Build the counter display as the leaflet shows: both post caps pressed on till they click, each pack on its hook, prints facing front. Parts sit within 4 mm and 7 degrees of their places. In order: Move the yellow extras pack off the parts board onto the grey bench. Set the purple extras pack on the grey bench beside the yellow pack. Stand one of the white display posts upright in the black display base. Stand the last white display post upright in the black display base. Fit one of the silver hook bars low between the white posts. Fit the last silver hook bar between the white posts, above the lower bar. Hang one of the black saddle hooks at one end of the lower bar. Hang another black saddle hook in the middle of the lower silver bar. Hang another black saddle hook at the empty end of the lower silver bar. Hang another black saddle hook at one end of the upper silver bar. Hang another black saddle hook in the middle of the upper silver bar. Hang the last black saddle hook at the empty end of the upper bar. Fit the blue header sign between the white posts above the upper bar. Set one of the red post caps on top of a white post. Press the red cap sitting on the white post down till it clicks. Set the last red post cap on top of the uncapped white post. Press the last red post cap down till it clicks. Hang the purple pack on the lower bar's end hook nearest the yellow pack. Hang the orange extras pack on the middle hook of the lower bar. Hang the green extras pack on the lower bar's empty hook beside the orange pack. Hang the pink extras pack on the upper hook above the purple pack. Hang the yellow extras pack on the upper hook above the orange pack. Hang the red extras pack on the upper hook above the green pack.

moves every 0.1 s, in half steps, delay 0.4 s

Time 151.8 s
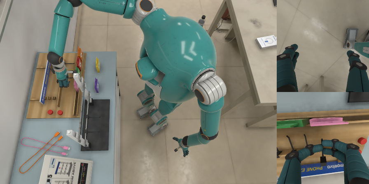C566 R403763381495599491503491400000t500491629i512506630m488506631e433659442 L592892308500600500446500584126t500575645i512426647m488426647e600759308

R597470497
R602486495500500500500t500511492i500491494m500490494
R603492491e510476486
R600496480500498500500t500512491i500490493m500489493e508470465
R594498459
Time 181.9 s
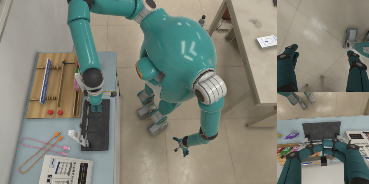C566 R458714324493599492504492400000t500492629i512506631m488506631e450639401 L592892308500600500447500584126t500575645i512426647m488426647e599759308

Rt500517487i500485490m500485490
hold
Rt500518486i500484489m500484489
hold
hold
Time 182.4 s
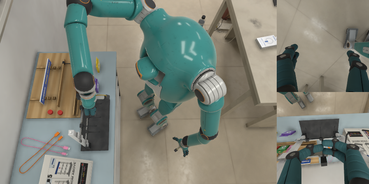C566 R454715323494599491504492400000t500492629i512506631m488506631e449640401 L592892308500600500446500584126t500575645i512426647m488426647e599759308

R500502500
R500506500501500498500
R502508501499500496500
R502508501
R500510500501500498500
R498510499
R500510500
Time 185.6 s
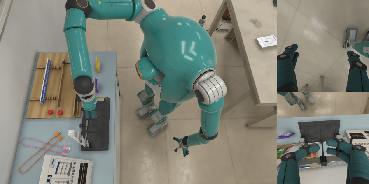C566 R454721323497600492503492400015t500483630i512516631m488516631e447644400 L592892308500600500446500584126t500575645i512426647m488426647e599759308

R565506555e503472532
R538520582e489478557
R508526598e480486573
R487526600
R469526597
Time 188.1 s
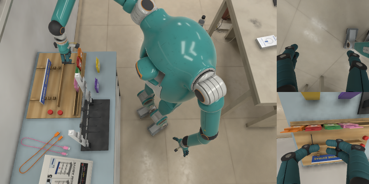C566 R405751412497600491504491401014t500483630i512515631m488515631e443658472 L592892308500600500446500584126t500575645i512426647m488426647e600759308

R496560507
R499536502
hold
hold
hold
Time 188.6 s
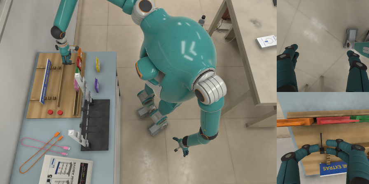C566 R400771420497599490504491401014t500483630i512515631m488515631e440666470 L592892308500600500447500584126t500575645i512426647m488426647e599759308

hold
R498514499501502502500
R498530499
R500536500501500502500
R500530500
R500518500
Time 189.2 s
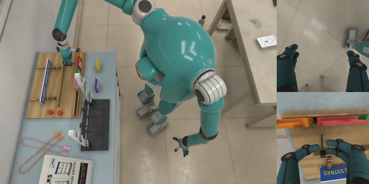C566 R400774420496599491503491400014t500483630i512515631m488515631e439667469 L592892308500600500446500584126t500575645i512426647m488426647e599759308

hold
hold
hold
Rt500505500i500495500m500494500
hold
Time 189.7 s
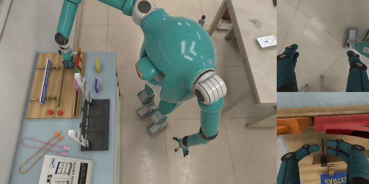C566 R400780420495599491503491400014t500483630i512515631m488515631e437670467 L592892308500600500446500584126t500575645i512426647m488426647e599759308

Rt500505500i500494500
Rt500504500i500494500m500494500
Rt500503500i500494500m500494500
Rt500504500
Rt500502498i500497498m500497498
Rt500510492i500492493m500492493
Rt500516486i500486489m500486489
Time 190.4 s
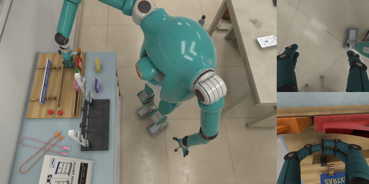C566 R400780420495599491503491400002t500489630i512508631m488508631e437670467 L592892308500600500446500584126t500575645i512426647m488426647e599759308

Rt500517486i500485490m500485489
Rt500516488i500486492m500486491
Rm500485491
R502500501t500517487i500485491
R502488501m500485490
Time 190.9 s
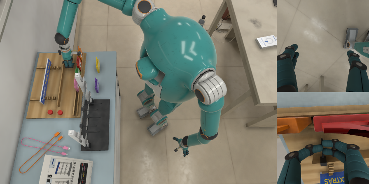C566 R400780420495599491503491400000t500491628i512506629m488506630e437670467 L592892308500600500446500584126t500575645i512426647m488426647e599759308

R502474501
R500458500e509476511
R502448499e512470514
R508430494e520464523
R520414489
R535408481
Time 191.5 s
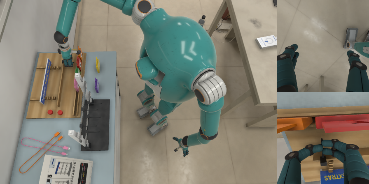C566 R400775420495599491503492400000t500491629i512505630m488505630e439667469 L592892308500600500446500584126t500575645i512426647m488426647e599759308

R548414472
R558420465500500500500
R563430456
R568440447500500500500
R572452442e499472483
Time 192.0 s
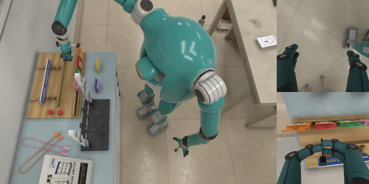C566 R407752416494599491503491400000t500491629i512505630m488505630e446658476 L592892308500600500447500584126t500575645i512426647m488426647e599759308

R575460437500500500500
R578464434t500518486i500484490m500484489
R576466433t500516488i500486491m500486491
R576466433500500500500t500514490i500488492m500487492e486466444
R574466428t500512492i500490494m500489494e486460433
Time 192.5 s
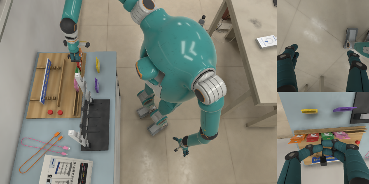C566 R426737402493599491503491400000t500491629i512505630m488505630e447651474 L592892308500600500446500584126t500575645i512426647m488426647e600759308

R568466424t500510494i500492495m500491495e487464423
R563464421t500508495i500494496m500493496e492464416
R556466417e498462410
R549468412
R546466407499498502500
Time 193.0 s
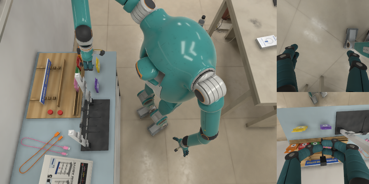C566 R447727383493599491503492400000t500491629i512505631m488505631e443642457 L592892308500600500446500584126t500575645i512426647m488426647e600759308

R538466407t500509494i500493496m500492495
R526468405
R499474412498500499500t500510493i500492495e512496424
R475484424e506504443
R461496455499500498500t500511492i500491494m500491494e496514472
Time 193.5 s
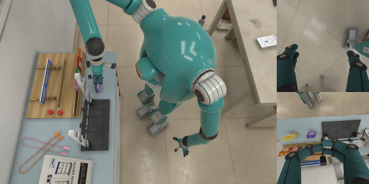C566 R460718359492599492504492400000t500491629i512505631m488505631e445634431 L592892308500600500446500584126t500575645i512426647m488426647e599759308

R461508484e488518497
R473506498e492510506
Rt500512492i500490494m500490494e499502504
hold
R502500501t500513491i500489493m500489493
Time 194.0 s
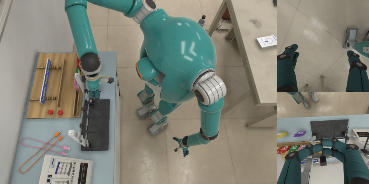C566 R455715343493599492503492400000t500491629i512505631m488505631e445636418 L592892308500600500446500584126t500575645i512426647m488426647e600759308

hold
Rt500514490m500488492
hold
Rt500515489i500488492m500487492
hold
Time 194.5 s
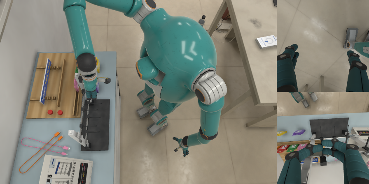C566 R454716343493599491504492400000t500491629i512505631m488505631e445636419 L592892308500600500447500585126t500575645i512426647m488426647e599759308

R500502500499500496500t500516488i500487491m500487491
R499502502498498493500
R499506502i500486490m500486490
R500508500501500498500
R500510500t500517487i500485490m500485490
R500510500
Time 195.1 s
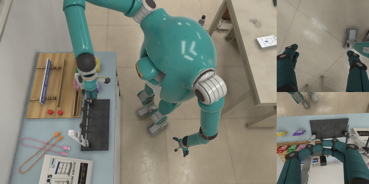C566 R454716343496599491504491401000t500491629i512505631m488505631e444637420 L592892308500600500446500584126t500575645i512426647m488426647e599759308

R502512501
R502510501501500498500t500516488i500487491m500486491
R500510500
R500496500500500500500t500514490i500489492m500488492
R502492501t500511492i500490494m500490494
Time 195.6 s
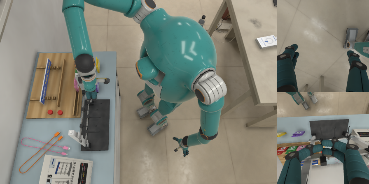C566 R454718343496600491504491400000t500491629i512505631m488505631e443638419 L592892308500600500447500584126t500575645i512426647m488426647e599759308

hold
hold
hold
hold
R500506500t500512491i500490493m500489493
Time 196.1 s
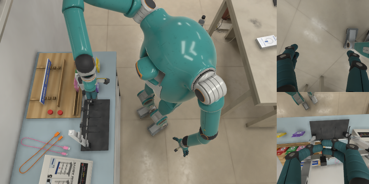C566 R454718343497600491504491400000t500491629i512505631m488505631e443639419 L592892308500600500446500584126t500575645i512426647m488426647e599759308

R500512500
R502514501t500513491i500489493
R502512499
Rt500514490i500488492m500488492
hold
hold
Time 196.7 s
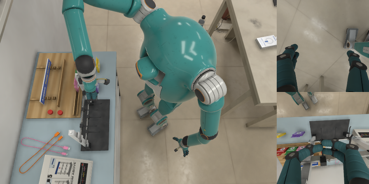C566 R453720343497600491504491400000t500491629i512505631m488505631e443640419 L592892308500600500447500584126t500575645i512426647m488426647e599759308

hold
hold
R500500500
hold
hold
hold
R500500500
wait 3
Rt500511493i500491494m500491495
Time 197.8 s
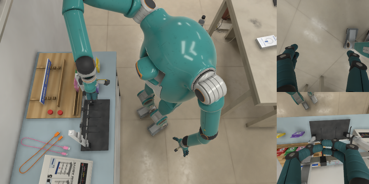C566 R453721343497600491504491400000t500491629i512505631m488505631e443640419 L592892308500600500446500584126t500575645i512426647m488426647e599759308

Rt500503498i500497498m500497498
Rt500499500i500501500m500501500
Rt500497500i500502500m500502500
Rt500496500i500504500m500504500
Rt500495500i500506500m500506500
Rt500494500i500509500m500509500
Rt500496500
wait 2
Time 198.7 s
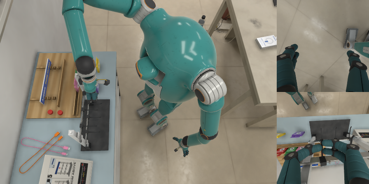C566 R453721343497600491504491400002t500488630i512508631m488507631e443640419 L592892308500600500446500584126t500575645i512426647m488426647e599759308

hold
hold
hold
hold
R501504502
R503506505
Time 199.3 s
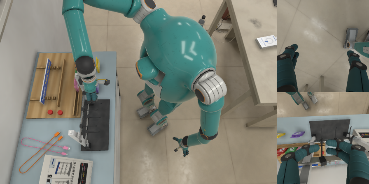C566 R453721343497600491504491400015t500483630i512516631m488515631e443640419 L592892308500600500446500584126t500575645i512426647m488426647e599759308

R501504504
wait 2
Rt500505500i500495500m500495500
Rt500506500i500494500
Rm500495500
Rt500504500i500494500m500494500
Rt500503500i500494500m500494500
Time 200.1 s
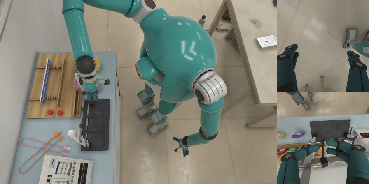C566 R454722344497600491504491400015t500483630i512516631m488515631e442640419 L592892308500600500446500584126t500575645i512426647m488426647e599759308

Rt500503500i500494500m500494500
Rt500499499i500498499m500498499
Rt500502498i500498498m500498498
Rt500504497i500497497m500497497
Ri500497499m500497499
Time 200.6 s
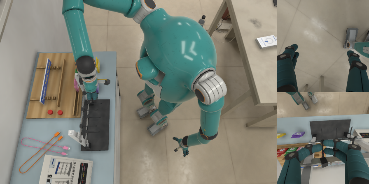C566 R454722344497600491504491400000t500490630i512507632m488507631e442640419 L592892308500600500446500584126t500575645i512426647m488426647e599759308

Ri500497499
Ri500498499m500498499
Rt500501499i500499499m500499499
Rt500499500i500501500m500501500
Rt500497500i500503500m500502500
Rt500496500i500504500m500504500
Rt500495500i500505500m500505500
Rt500497500i500506500m500506500
Rm500505500
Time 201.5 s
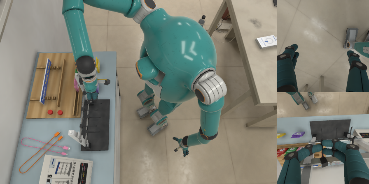C566 R454722344497600491504491400000t500489629i512506631m488506630e442640419 L592892308500600500446500584126t500575645i512426647m488426647e599759308

hold
hold
hold
hold
hold
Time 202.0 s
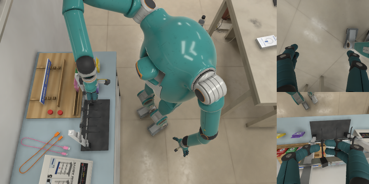C566 R454722344497600491504491400011t500485629i512513631m488513630e442640419 L592892308500600500446500584126t500575645i512426647m488426647e599759308

hold
hold
R500502500
R500504500
R500504500
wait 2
Rt500505500i500495500m500496500
Rt500506500m500495500
Ri500495500
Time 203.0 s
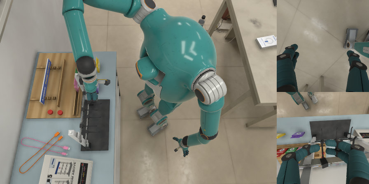C566 R454722344497600491504491400012t500485629i512514631m488514630e442640419 L592892308500600500446500584126t500575645i512426647m488426647e599759308

Rt500504500i500495500m500495500
Rt500503500i500495500m500495500
Rt500498500i500499499m500495500
Rt500503497i500497497m500498498
Rt500511491i500491493m500493494
Rt500518487i500486491m500488491
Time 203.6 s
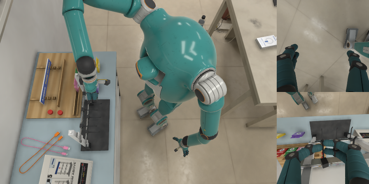C566 R454722344497600491504491400000t500491630i512508632m488508631e442640419 L592892308500600500446500584126t500575645i512426647m488426647e599759308

Rt500517487i500486491m500487491
Rt500518487i500485491m500486492
Rt500518486i500484490m500486491
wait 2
R500498500
R500496500498500499500
R501494498490498499500
R501496498484496497500
R502496499480496498500
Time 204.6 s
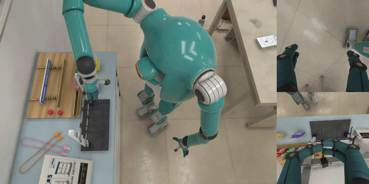C566 R454722344497600491504491400000t500492629i512507630m488507630e442640419 L592892308500600500447500584126t500575645i512426647m488426647e599759308

R502496499475496499500
R503494497475494499500
R503496497480496498500
R501498498490498499500
hold
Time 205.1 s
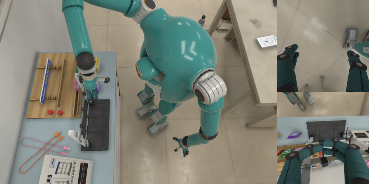C566 R454721343498598478506478403000t500492629i512507630m488507630e440641427 L592892308500600500446500584126t500575645i512426647m488426647e599759308

hold
hold
R502500501
hold
hold
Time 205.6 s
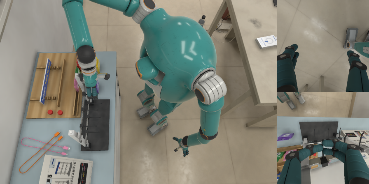C566 R454720342500594467508467406000t500492629i512507630m488506630e439643432 L592892308500600500446500584126t500575645i512426647m488426647e599759308

R502502499501504498500
R504506499503506497500
R504506499503504497500
hold
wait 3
R502504501502500501500
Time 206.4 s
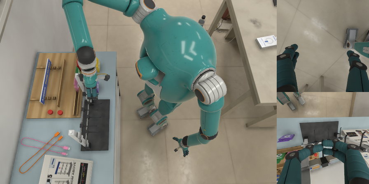C566 R454721342501595468505468405000t500492629i512507630m488506630e439643431 L592892308500600500447500584126t500575645i512426647m488426647e599759308

R502508501503502503500
hold
hold
hold
hold
hold
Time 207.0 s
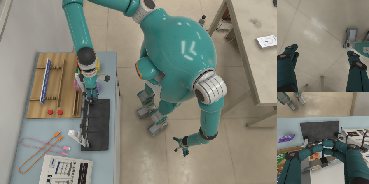C566 R454722342499595469504469405000t500492629i512507630m488506630e439643430 L592892308500600500446500584126t500575645i512426647m488426647e599759308

Rt500509494i500491495m500492495
Rt500501500i500499500m500499500
Rt500498500i500501500m500501500
Rt500497500i500503500m500503500
Rt500496500i500505500m500505500
Rt500493500i500508500m500508500
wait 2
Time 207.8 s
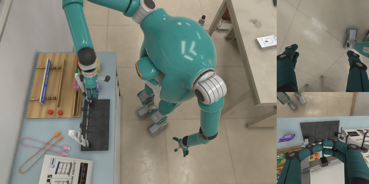C566 R454722342499595469504469405000t500490629i512508630m488507630e439643430 L592892308500600500446500584126t500575645i512426647m488426647e599759308

hold
hold
hold
hold
R502480501t500498500i500503500m500503500
R512462503e512476510
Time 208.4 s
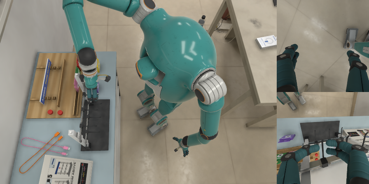C566 R454722342499595469504469405015t500483629i512515630m488515630e439643430 L592892308500600500446500584126t500575645i512426647m488426647e599759308

R535462515497504497500i500502500e516470517
R553476532496512493500
R525484562493524488500
R486486590490534485500
R465488604489538480500
R463490604487538480500e529530646
